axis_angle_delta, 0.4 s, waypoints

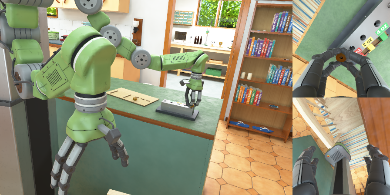R 329 -372 166, 2 0 -100, -62 -79 -1, 126, tips 18 -74 147, 18 74 147, -18 74 147, -18 -74 147. L 599 370 81, 0 0 -100, -42 91 0, 0, tips 19 5 145, 18 -8 146, -18 -5 146, -18 6 146. Base. Camera 472 -724 474, -11 94 -33, 99 14 8

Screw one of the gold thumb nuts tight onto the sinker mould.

right position: 0.0 0.0 0.0; rotation: 0.19 -0.97 -0.17 0.1
left position: 0.0 0.0 0.1; rotation: 0.00 0.00 -1.00 54.1; thumb: -0.1 -0.8 -0.4; index: 0.0 1.5 -0.7; middle: 0.0 1.5 -0.7; ring: 0.0 -1.7 -0.8
base: 0.0 0.0 0.0
